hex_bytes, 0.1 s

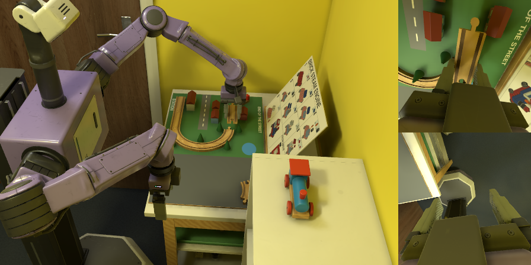R -100 890 756, 0 100 0, -11 0 -99, 94. L 124 1060 1337, 0 100 -1, 100 -1 -8, 39. Base. Camera 1882, 0 65 76, 100 1 0

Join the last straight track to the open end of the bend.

80080080080080080000081A7F8885800800800B32800800800
